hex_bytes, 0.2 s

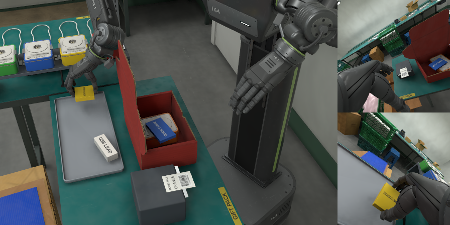R -273 794 1036, -1 100 -5, -99 -2 -16, 53, tips 13 1 104, 18 66 105, 4 68 105, -11 68 102, -23 63 91. L 174 569 723, -9 98 15, 85 0 52, 81, tips 13 10 103, 18 -89 104, 3 -90 105, -11 -90 102, -24 -88 86. Base. Camera 852, -1 65 76, 100 1 0

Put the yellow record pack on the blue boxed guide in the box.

8787975FC8B182D7D4868800800800800800800800800800800800800800800800800800800800800800000800800800800800800800800800800800800800800800800800800
